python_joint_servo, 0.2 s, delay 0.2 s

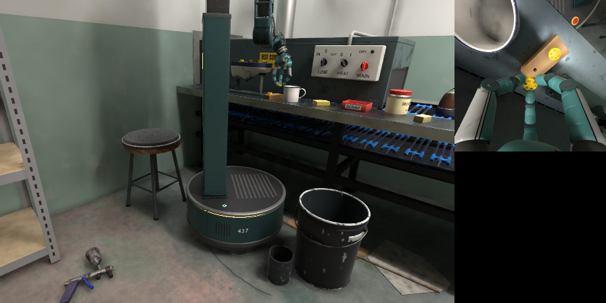R joints -63 3 94 -37 -106 -79, 269 244 764, -3 5 -100, -70 71 5, 22, tips 0 -19 152, 16 9 152, -17 10 152. Torso joints 703. Base. Camera -197 -1219 910, 11 93 -35, 99 -11 3
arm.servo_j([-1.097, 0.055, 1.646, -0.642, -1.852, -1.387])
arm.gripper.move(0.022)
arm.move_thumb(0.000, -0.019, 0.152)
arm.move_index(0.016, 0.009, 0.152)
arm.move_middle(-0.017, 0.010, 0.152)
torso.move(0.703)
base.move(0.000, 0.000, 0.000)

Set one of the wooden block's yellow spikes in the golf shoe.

arm.servo_j([-0.936, 0.007, 2.079, -0.585, -1.938, -1.771])
arm.gripper.move(0.007)
arm.move_thumb(0.000, -0.011, 0.148)
arm.move_index(0.006, 0.003, 0.147)
arm.move_middle(-0.007, 0.004, 0.147)
